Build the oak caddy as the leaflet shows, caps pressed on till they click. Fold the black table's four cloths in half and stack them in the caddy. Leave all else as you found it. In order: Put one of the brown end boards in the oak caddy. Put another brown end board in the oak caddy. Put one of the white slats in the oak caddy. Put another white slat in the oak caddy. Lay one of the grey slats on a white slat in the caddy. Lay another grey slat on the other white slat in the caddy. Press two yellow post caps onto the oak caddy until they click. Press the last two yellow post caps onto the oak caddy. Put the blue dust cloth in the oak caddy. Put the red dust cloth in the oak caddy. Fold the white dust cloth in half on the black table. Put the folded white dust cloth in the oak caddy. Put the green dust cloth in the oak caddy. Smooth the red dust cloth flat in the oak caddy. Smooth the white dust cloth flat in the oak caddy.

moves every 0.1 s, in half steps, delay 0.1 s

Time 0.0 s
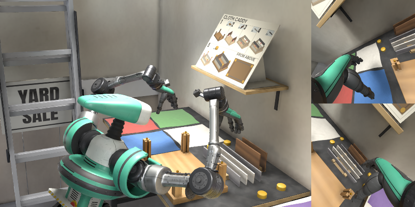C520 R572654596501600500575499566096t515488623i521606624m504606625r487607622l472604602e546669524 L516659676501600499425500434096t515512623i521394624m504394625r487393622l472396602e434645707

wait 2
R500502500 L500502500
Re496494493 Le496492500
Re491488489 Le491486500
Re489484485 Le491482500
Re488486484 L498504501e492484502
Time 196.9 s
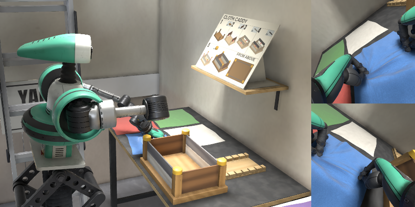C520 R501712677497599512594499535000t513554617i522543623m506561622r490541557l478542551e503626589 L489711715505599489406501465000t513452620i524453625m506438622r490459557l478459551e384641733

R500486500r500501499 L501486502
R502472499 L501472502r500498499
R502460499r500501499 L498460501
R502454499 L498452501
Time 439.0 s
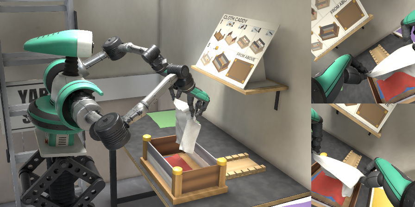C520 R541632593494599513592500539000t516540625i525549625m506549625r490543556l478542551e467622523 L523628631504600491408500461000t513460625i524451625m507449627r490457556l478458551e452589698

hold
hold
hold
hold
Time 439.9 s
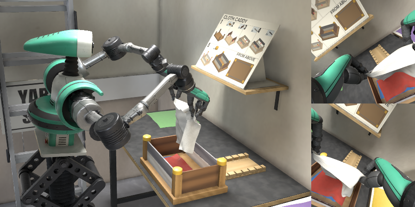C520 R541632593494599513592500539000t516540625i525549625m506549625r490543556l478542551e467622523 L523628632504600491408500461000t513460625i524451625m507449627r490457556l478458551e452589698

hold
R499498498 L499500503
R501498497
R502498495 L497500504
R502498495 L498500505501500502500
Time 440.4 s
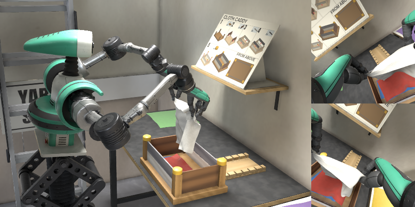C520 R541632593494599513592500539000t516540625i525549625m506549625r490543556l478542551e467622523 L523628632504600491408500461000t513460625i524451625m507449627r490457556l478458551e451589698

R502496495 L498500508
R502496495 L497500506
R502496495 L497500506
R501496493497500499500 L498500508
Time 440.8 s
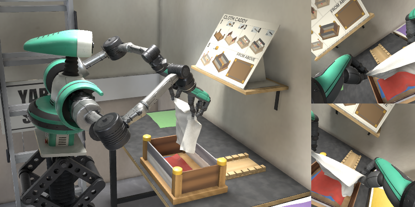C520 R541631592494599513592500539000t516540625i525549625m506549625r490543556l478542551e467622523 L522628633503600492408499461000t513460625i524451625m507449627r490457556l478458551e451589699

R501496493 L498500508502502499500
R502498495 L497500506
R503498496 L497500504500500500500
hold
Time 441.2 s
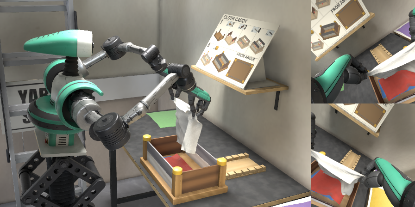C520 R541631591495599512592500539000t516540625i525549625m506549625r490543556l478542551e467622523 L522629634503600492408500461000t513460625i524451625m507449627r490457556l478458551e451589700

R501498497 L499500503
hold
hold
hold
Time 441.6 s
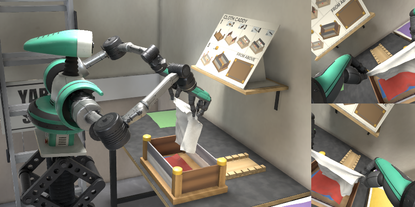C520 R542631590495599512592500539000t516540625i525549625m506549625r490543556l478542551e467622523 L522629634503600492408500461000t513460625i524451625m507449627r490457556l478458551e451589701

hold
hold
hold
hold
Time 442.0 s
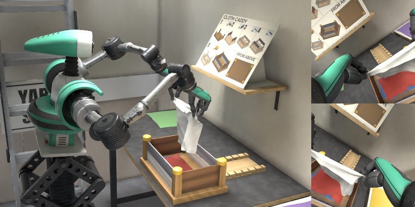C520 R542631590495599512592500539000t516540625i525549625m506549625r490543556l478542551e467622523 L522629634503600492408500461000t513460625i524451625m507449627r490457556l478458551e451589701

hold
hold
hold
hold
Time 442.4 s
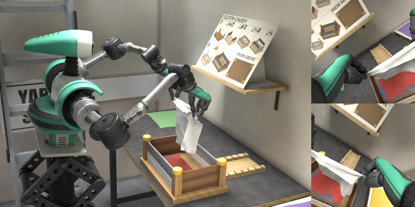C520 R542631590495599512592500539000t516540625i525549625m506549625r490543556l478542551e467622523 L522629634503600492408500461000t513460625i524451625m507449627r490457556l478458551e451589701

hold
hold
hold
hold
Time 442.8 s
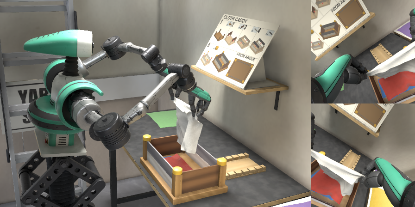C520 R542631590495599512592500539000t516540625i525549625m506549625r490543556l478542551e467622523 L522629634503600492408500461000t513460625i524451625m507449627r490457556l478458551e451589701

hold
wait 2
B498496500
B495487501
B491477501
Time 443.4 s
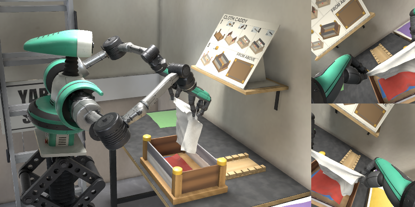C520 R542630590495599512592500539000t516540625i525549625m506549625r490543556l478542551e467622523 L522629634503600492408500461000t513460625i524451625m507449627r490457556l478458551e451589700

B488470501
B486469501
B488472501
B491479501
